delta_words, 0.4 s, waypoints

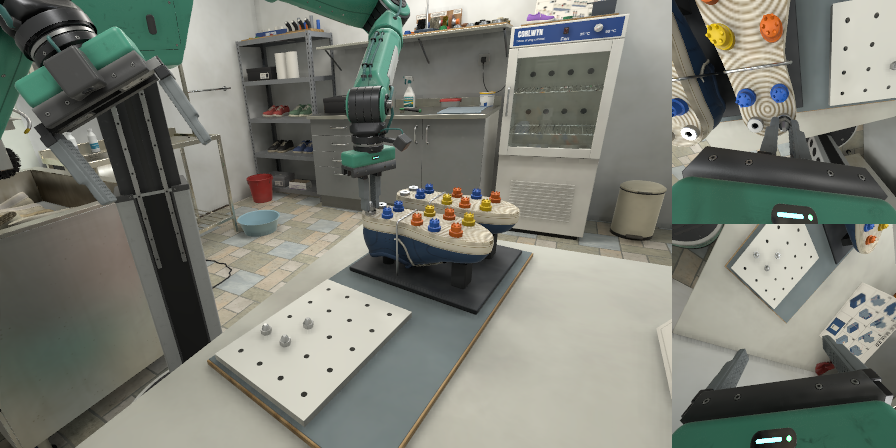R -204 74 385, 46 88 -10, 86 -42 30, 110. L 57 268 756, 0 100 0, -85 0 -53, 16. Base. Camera 439, -3 38 92, 100 7 0

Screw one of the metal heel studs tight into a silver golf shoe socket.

R right 0 L near 1 tipaway 0 open 12 B500500500
